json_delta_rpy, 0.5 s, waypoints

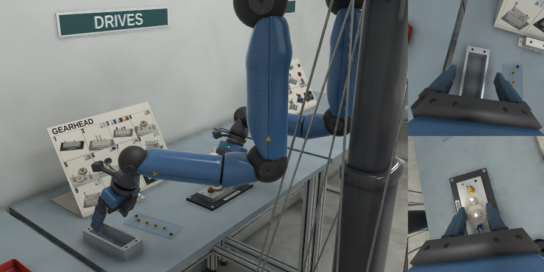R 389 -47 56, 5 50 -86, 100 -9 0, 46. L 423 397 85, 49 4 -87, 7 -100 0, 88. Base. Camera -438 994 677, 62 -71 -33, -76 -65 -1

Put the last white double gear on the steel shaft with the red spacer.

{"right": {"position": {"x": 0.0, "y": 0.0, "z": -1.3}, "rotation": {"roll": 0.1, "pitch": 0.0, "yaw": 0.2}, "grip": 0.62}, "left": {"position": {"x": 0.1, "y": 0.0, "z": -0.1}}, "base": {"forward": 0.0, "left": 0.1, "turn_left": 0.0}}
